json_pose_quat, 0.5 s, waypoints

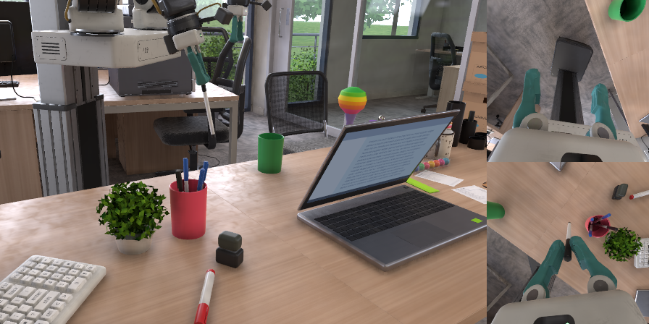R 393 -370 1050, 34 4 -94, 14 -99 1, 7. L 351 120 1106, 0 0 -100, 0 -100 0, 72. Camera 651 -1212 1171, -19 93 -32, 98 21 3
{"right": {"position": [0.393, -0.370, 1.050], "rotation": [0.008, -0.983, -0.072, -0.171], "gripper": 0.007}, "left": {"position": [0.351, 0.120, 1.106], "rotation": [0.001, -1.000, 0.000, 0.001], "gripper": 0.072}}

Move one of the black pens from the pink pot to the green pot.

{"right": {"position": [0.444, -0.207, 1.084], "rotation": [-0.005, -0.986, -0.068, -0.154], "gripper": 0.000}, "left": {"position": [0.351, 0.121, 1.106], "rotation": [0.001, -1.000, 0.000, 0.000]}}
